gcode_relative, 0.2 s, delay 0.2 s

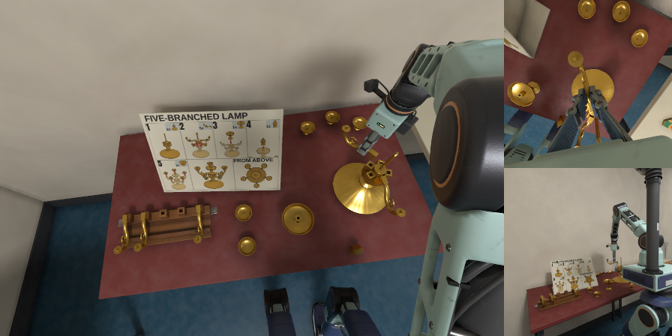R 553 -127 209, 0 1 -100, 69 -73 -1, 11. Base. Camera 214 183 814, 43 3 -90, -2 -100 -4

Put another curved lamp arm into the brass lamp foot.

G91 G1 X-1.7 Y-0.9 Z-1.9 A0.0 B0.0 C0.0 S0.0
